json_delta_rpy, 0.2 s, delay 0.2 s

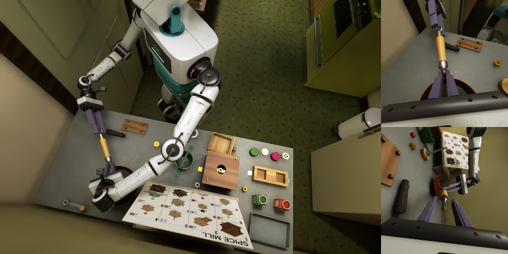R 541 59 955, 22 95 -21, 38 11 92, 46. L 580 223 913, -16 -65 -74, -97 23 0, 11. Base. Camera 408 559 1866, -25 -28 -93, -82 57 5

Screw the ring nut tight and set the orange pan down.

{"right": {"position": {"x": 0.4, "y": -0.5, "z": 0.0}, "rotation": {"roll": -0.3, "pitch": 0.3, "yaw": 0.2}, "grip": 0.05}, "left": {"grip": 0.00}}
